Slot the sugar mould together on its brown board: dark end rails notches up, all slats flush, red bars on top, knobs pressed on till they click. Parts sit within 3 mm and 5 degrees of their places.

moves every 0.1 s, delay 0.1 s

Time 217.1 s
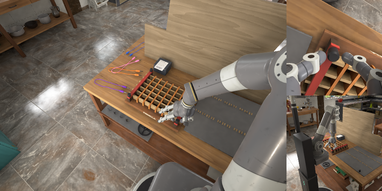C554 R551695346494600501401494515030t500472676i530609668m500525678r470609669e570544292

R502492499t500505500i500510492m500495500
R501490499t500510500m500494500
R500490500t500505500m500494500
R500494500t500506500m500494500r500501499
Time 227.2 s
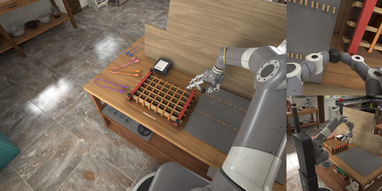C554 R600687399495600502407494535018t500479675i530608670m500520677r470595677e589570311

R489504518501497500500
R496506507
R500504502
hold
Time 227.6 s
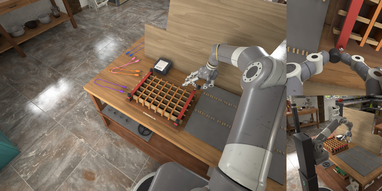C554 R596689406495600502405495532018t500479675i530608670m500520677r470595677e586576317

hold
hold
R493501502
R487503504500500499500
R488505503
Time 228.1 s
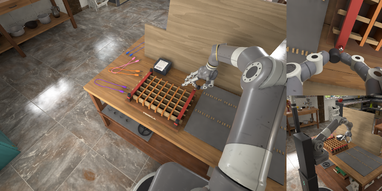C554 R595689407495600502405495532018t500479675i530608670m500520677r470595677e585577318

R494507501
R499508500
R500509500
R499508500
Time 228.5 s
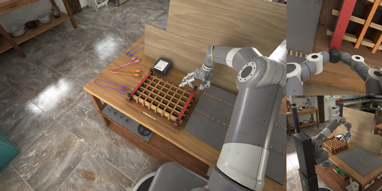C554 R591692408496600502405495532018t500479675i530608670m500520677r470595677e583578319

R500507500
R500505500
hold
hold
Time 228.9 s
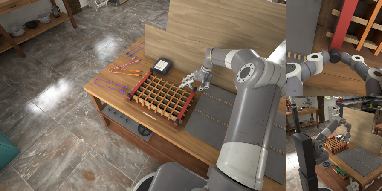C554 R591695408496600502405495532018t500479675i530608670m500520677r470595677e584579320

hold
Rt500509497m500488496
Rt500499500m500499500
Rt500498500m500501500
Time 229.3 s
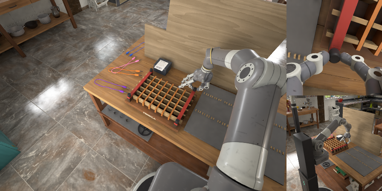C554 R591695408496600502405495532018t500479675i530608670m500520677r470595677e584579320

Rt500497500m500502500
Rt500497500m500503500
hold
Rt500498500i500503498r500505497
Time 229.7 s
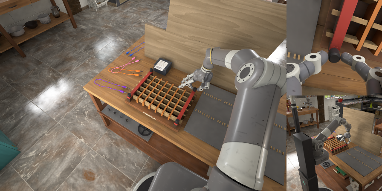C554 R591695408496600502405495532024t500476675i530608670m500523678r470595677e584579320

Rt500498500i500509493r500516491
R500497500t500500501i500512491m500499500r500517490
R500493501r500516490
R500490501t500505500i500511491m500495500r500517487
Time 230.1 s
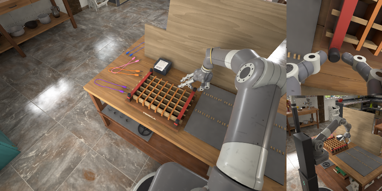C554 R591695408496600502405495532027t500474676i530614666m500524678r470608670e584579320

R500489500t500506500
R500491500t500506500m500495500
R500495500499500500500t500505500i500502498m500495500
Rt500504500m500495500
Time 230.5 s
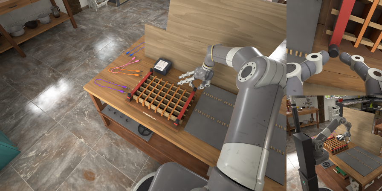C554 R591691408496600502405495532018t500479676i530624658m500520678r470624658e583577319

Rt500507498i500499500m500490497r500499501
Rt500504500i500502498m500497500r500501500
Rt500505500m500496501
hold
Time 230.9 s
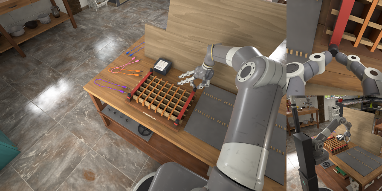C554 R591690408496600501405496532004t500485675i530620661m500512677r470624657e583578319

Rt500504500m500496500
Rt500505500m500495500
Rt500509496i500501499m500485493r500499501
R500503500t500519491i500498502m500470484r500495504
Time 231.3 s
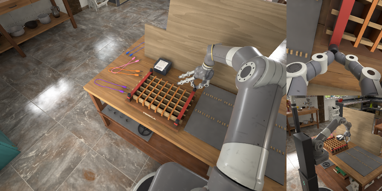C554 R591690408496600501405496532000t500488676i530622660m500510678r470624658e583578319

R500508500t500515493i500489508m500476488r500490508
R500512500t500508497i500489508m500486494
R500516499t500503499i500489508m500494498r500492506
R500518499t500504499i500502499m500493498r500492505
